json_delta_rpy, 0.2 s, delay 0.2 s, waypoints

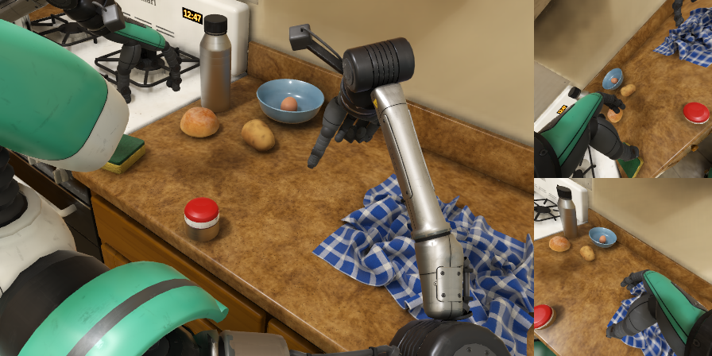R 494 -128 218, -12 26 -96, 98 20 -7, 81, tips 15 -1 125, 24 95 126, 6 97 125, -10 40 66, -21 39 59. L 416 186 227, 0 0 -100, -98 20 0, 76, tips 15 -2 125, 24 -93 126, 6 -93 125, -10 -40 66, -21 -39 59. Camera -64 -413 635, 64 45 -62, 61 -79 7

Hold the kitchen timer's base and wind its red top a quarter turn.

{"right": {"position": {"x": -31.6, "y": 59.2, "z": -37.5}, "rotation": {"roll": 13.3, "pitch": 4.1, "yaw": 9.1}, "grip": 0.87, "thumb": {"thumb_x": 0.0, "thumb_y": -1.1, "thumb_z": -0.3}, "index": {"index_x": 0.0, "index_y": 1.1, "index_z": -0.1}, "middle": {"middle_x": 0.0, "middle_y": 0.3, "middle_z": 0.0}, "ring": {"ring_x": 0.0, "ring_y": 0.0, "ring_z": 0.6}, "little": {"little_x": 0.0, "little_y": 0.0, "little_z": 0.7}}, "left": {"position": {"x": -14.0, "y": -68.2, "z": -24.1}, "rotation": {"roll": -0.4, "pitch": -0.1, "yaw": -11.6}, "grip": 0.81, "thumb": {"thumb_x": 0.0, "thumb_y": 1.5, "thumb_z": -0.9}, "index": {"index_x": 0.1, "index_y": 0.0, "index_z": 0.1}, "middle": {"middle_x": 0.0, "middle_y": -0.2, "middle_z": 0.0}, "ring": {"ring_x": 0.4, "ring_y": -0.2, "ring_z": 0.3}, "little": {"little_x": 0.4, "little_y": 0.3, "little_z": 0.4}}}
